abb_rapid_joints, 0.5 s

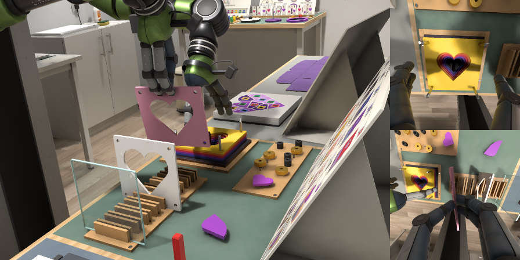R joints -21 -2 103 44 -90 105, 414 1 209, 0 9 -100, 18 -98 -9, 0, tips 0 -7 144, 12 8 146, -12 8 146. L joints 4 -9 90 41 -85 75, 399 171 76, 7 -1 -100, -6 -100 0, 126, tips 0 83 141, 12 -81 143, -12 -81 143. Torso joints 827. Base. Camera 850 -637 414, -48 80 -36, 87 49 -8
T_ROB_R: MoveAbsJ [-21.0,-1.8,103.5,44.0,-90.2,104.7], vmax, fine, tool0;
T_ROB_R: g_MoveTo 0.0;
T_ROB_R: Set_thumb [0.0,-6.7,144.1];
T_ROB_R: Set_index [11.5,7.9,145.8];
T_ROB_R: Set_middle [-11.5,7.8,146.0];
T_ROB_L: MoveAbsJ [4.2,-9.5,90.0,40.5,-84.7,75.3], vmax, fine, tool0;
T_ROB_L: g_MoveTo 126.1;
T_ROB_L: Set_thumb [0.0,82.7,141.1];
T_ROB_L: Set_index [11.5,-81.1,142.6];
T_ROB_L: Set_middle [-11.5,-81.0,142.6];
Set_torso [827.0];
Set_base [0.0,0.0,0.0];

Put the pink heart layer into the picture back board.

T_ROB_R: MoveAbsJ [-18.8,4.4,92.6,60.1,-97.7,86.3], vmax, fine, tool0;
T_ROB_R: Set_thumb [0.0,18.0,128.3];
T_ROB_R: Set_index [11.5,-13.0,134.5];
T_ROB_R: Set_middle [-11.5,-12.7,134.9];
T_ROB_L: MoveAbsJ [10.6,-19.2,103.5,47.5,-91.1,37.2], vmax, fine, tool0;
T_ROB_L: Set_thumb [0.0,82.8,140.9];
T_ROB_L: Set_index [11.5,-81.1,142.5];
T_ROB_L: Set_middle [-11.5,-81.0,142.5];
Set_base [-0.2,0.2,0.0];
